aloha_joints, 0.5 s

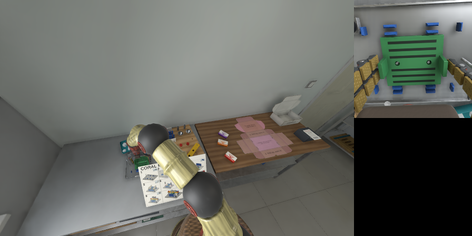R joints -39 44 23 74 0 38 -148, 555 420 896, 0 -1 -100, -12 99 -1, 119. Torso joints 338. Base. Camera 61 190 1833, 71 -8 -70, -10 -99 1
[-0.676, 0.769, 0.408, 1.297, -0.006, 0.666, -2.582, 0.91, 0.338, 0.000, 0.000, 0.000]

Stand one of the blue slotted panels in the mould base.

[-0.675, 0.749, 0.405, 1.308, -0.006, 0.678, -2.583, 0.91, 0.338, 0.000, 0.000, 0.000]
